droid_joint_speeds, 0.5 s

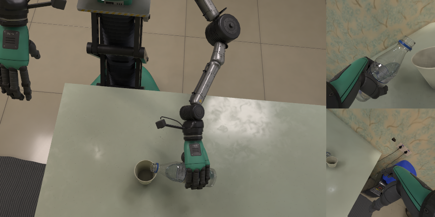R joints 118 30 -84 75 -98 89 -135, 562 -111 400, 0 0 -100, 100 0 0, 96, tips 15 -12 123, 21 106 124, 4 106 125, -13 107 122, -28 104 102. L joints 52 45 -55 74 11 -35 64, 704 321 57, 51 1 -86, -84 -19 -50, 31, tips 15 -17 123, 20 -63 125, 4 -62 125, -13 -72 121, -28 -77 109. Torso joints 402. Camera 982 195 1122, -45 3 -89, -7 100 6

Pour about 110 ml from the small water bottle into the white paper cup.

[0.00, 0.00, 0.00, 0.00, 0.00, 0.00, 0.00, 0.00, 0.000, 0.000, 0.000, 0.000, 0.000, 0.000, 0.000, 0.000, 0.000, 0.000, 0.000, 0.000, 0.000, 0.000, 0.000, 0.07, -0.01, -0.12, 0.03, -0.25, -0.16, -0.09, 0.85, 0.005, -0.011, -0.004, 0.001, 0.005, 0.000, -0.001, 0.004, 0.002, -0.001, -0.001, 0.001, 0.000, 0.002, 0.000, 0.001]
